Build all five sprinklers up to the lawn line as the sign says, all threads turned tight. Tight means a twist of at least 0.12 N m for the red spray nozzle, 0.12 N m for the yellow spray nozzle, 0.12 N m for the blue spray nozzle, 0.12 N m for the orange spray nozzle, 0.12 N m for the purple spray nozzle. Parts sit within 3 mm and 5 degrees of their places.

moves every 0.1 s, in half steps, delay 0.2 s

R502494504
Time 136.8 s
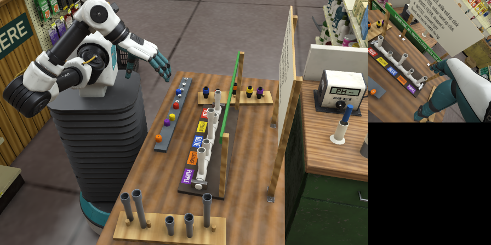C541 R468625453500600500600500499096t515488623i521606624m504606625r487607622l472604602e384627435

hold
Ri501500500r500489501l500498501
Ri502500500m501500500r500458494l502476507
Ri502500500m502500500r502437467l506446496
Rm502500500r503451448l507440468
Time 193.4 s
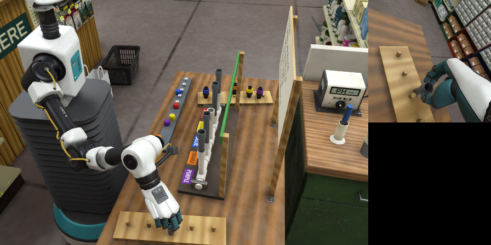C541 R482704379500600500560500420022t515525625i524562625m506564625r490540566l479539559e408693438

R498486502i499495499
R498468502t501511497m499493497r500500497
R500450506r500500497l501501498
R502438512l501501498
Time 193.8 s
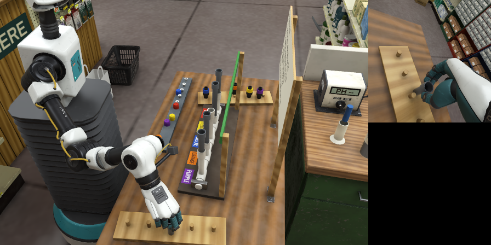C541 R482703379500600500560500420019t515528625i524563625m507562626r490540563l479539557e408692438

R510426526t501511497r500500497l501501498
R519412540498502500500t501512497m500493497l500500498
R527402554r500501497l500500498
R529400562498502500500l500500498
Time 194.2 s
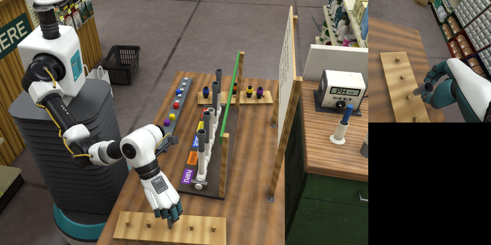C541 R484688383501600500560500420019t515528624i524563625m506562626r490540560l479540554e415686440

R531402566498504500500i499495498m500492497r500501498
R533404570t500513497l500501499
R535408572r499501499l500501499
R537412576500502498500
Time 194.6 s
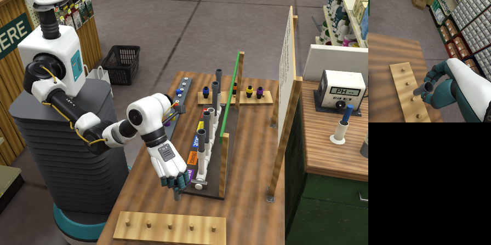C541 R491669396501600499558498418019t515528624i523563625m506562626r490541557l479541552e429675450

R537416580r500501499l500501499
R539420584t501514497r500501499
R541426587i499495499m499491497
R543430591t501515496
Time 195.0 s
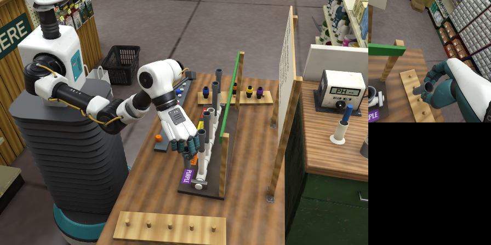C541 R499652411501600499557498418019t515528625i523563625m506562626r490542556l478542551e439662462

R543438595i499494499r500501500
R539448600m500491496
R537464606500500500500i499493498
R535480612
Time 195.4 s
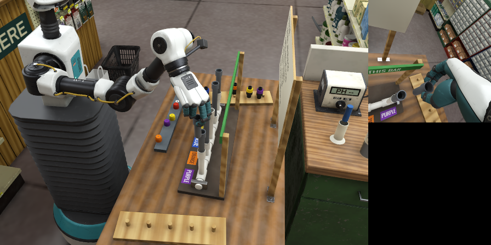C541 R506641428501600499557498418019t515528625i523563625m506562626r490543556l478542551e444649476

R531496616502498502500
R527512616
R523528612502496500500
R519544606
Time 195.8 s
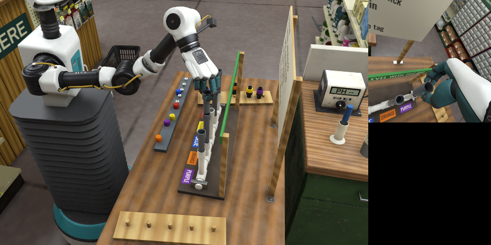C541 R513639450500600499558499418019t515528625i523563625m506562626r490543556l478542551e446647490

R515558594502496500500
R513570578
R509570552
R504560528500500502500
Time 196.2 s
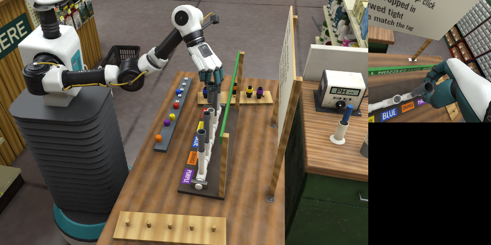C541 R518651472501600500559500420019t515528625i523563625m506562626r490543556l478542551e446657502

R498538510
R498516506
R498500504
hold
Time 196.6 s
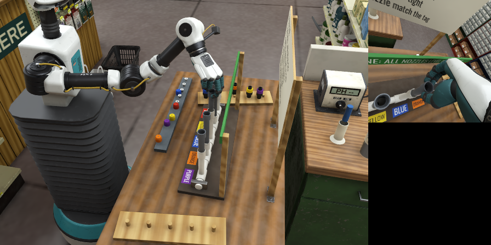C541 R518660475500600500559500420019t515528625i523563625m506562626r490543556l478542551e445664505

hold
Rt500515496i500494498
R496500500498500498500
R494502500498500496500
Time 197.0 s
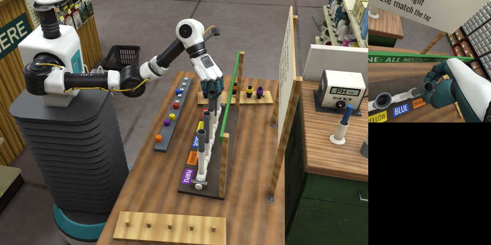C541 R518660476500600500559500420019t515528625i524562625m506562626r490543556l478542551e445664505

R494506502
R496508502
R498508502
R498508502
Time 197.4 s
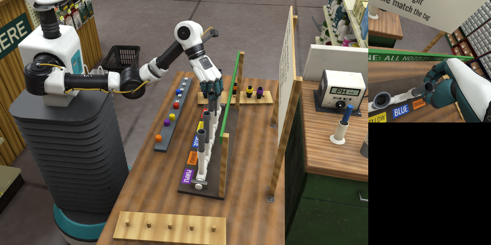C541 R518662475501600499559499420019t515528625i524562625m506562626r490543556l478542551e444667505

R498508504
R498510504
R498510502
R498508502
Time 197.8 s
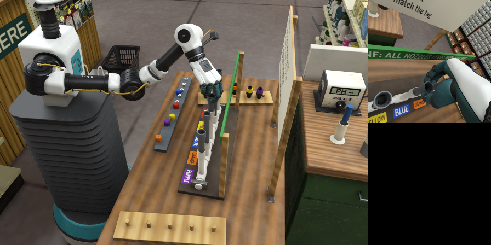C541 R518664475501600499560499420019t515528625i524562625m506562626r490543556l478542551e444669505

R498508502m500490495
R498508502
R498512502
R498496502
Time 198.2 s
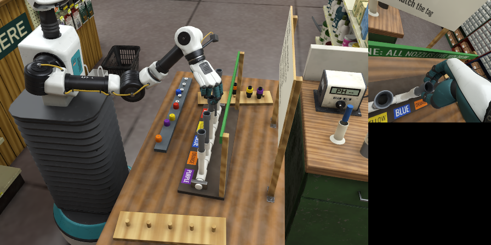C541 R518666475502600499559498420018t515528625i524562625m507561625r490543556l478542551e444670505

hold
hold
hold
hold
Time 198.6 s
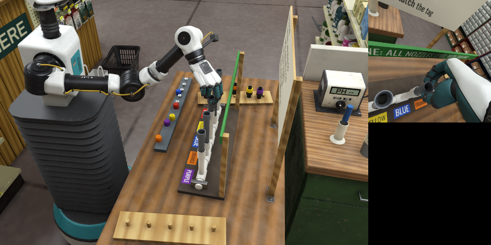C541 R518666475501600499559499420019t515528625i524562625m507561625r490543556l478542551e444670505

hold
R498500502t502525492i498490497m499486494r500500501l500499501
R498504502t504537484i497484494m498481490
R498514504t504539482i497483493m498480489
R498524504m500479489r500500499
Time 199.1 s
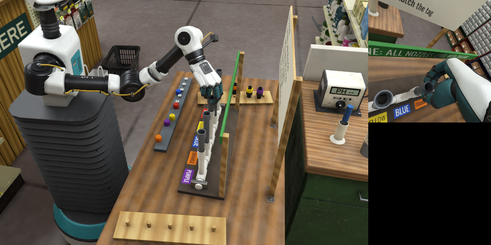C541 R518666475501600499559499420018t515528625i524562625m506561625r490543556l478542551e444670505

R498532502i497482493l501501499
R500540500t505537482m504483492
R502542502
R504540502
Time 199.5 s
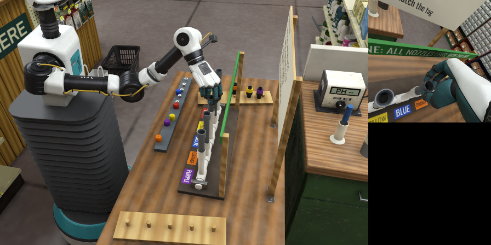C541 R517666475503600499559497419015t517531624i525563625m503559624r490543556l478542551e443672506

hold
hold
hold
R502516500
